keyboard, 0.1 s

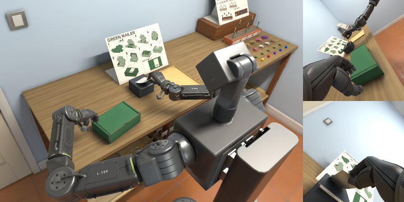R 32 836 1109, -50 60 62, -38 -80 47, 0, tips 13 34 104, 20 42 105, 6 43 104, -8 34 51, -18 33 46. L -231 835 738, 7 99 12, -47 14 -87, 41, tips 12 -12 104, 18 -66 105, 3 -66 105, -10 -67 102, -23 -69 92. Base. Camera 1770, 4 67 74, 100 -5 0

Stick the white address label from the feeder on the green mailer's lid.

R> d4 r18 s5
